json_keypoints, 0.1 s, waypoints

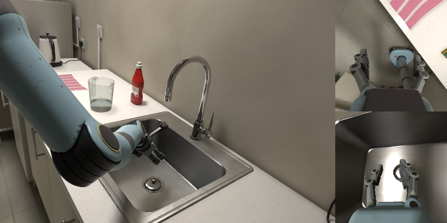R 400 -560 139, 63 -28 -73, -62 -75 -24, 45. L 614 241 355, 0 0 -100, 0 -100 0, 104. Camera -368 -638 687, 91 6 -42, 13 -98 13
{"right": {"points": [324.8, -526.1, 226.5, 419.9, -535.9, 147.1, 379.8, -584.2, 131.4]}, "left": {"points": [614.1, 240.5, 475.1, 614.0, 178.6, 355.0, 614.1, 302.6, 355.2]}}

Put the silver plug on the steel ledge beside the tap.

{"right": {"points": [330.8, -524.5, 210.6, 408.6, -541.6, 115.2, 365.2, -589.4, 110.4]}, "left": {"points": [614.2, 241.1, 474.9, 614.1, 179.1, 354.9, 614.1, 303.1, 354.9]}}
